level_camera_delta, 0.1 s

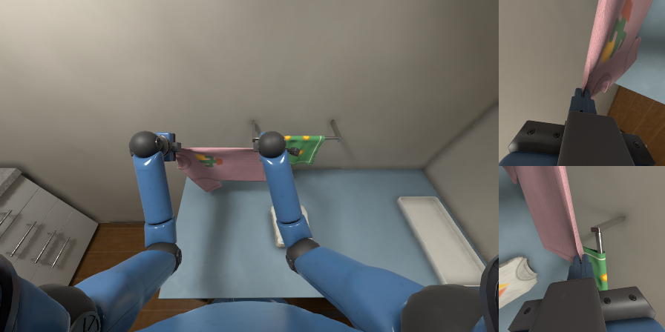R 60 547 519, 0 76 65, 0 -65 76, 4. L -280 546 519, 0 76 66, 0 66 -76, 4. Base. Head 0 52. Camera 930, 0 78 62, 100 0 0

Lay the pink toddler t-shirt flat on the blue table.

R500502502500500500496 L500502501500500500499 B500500500 E500501
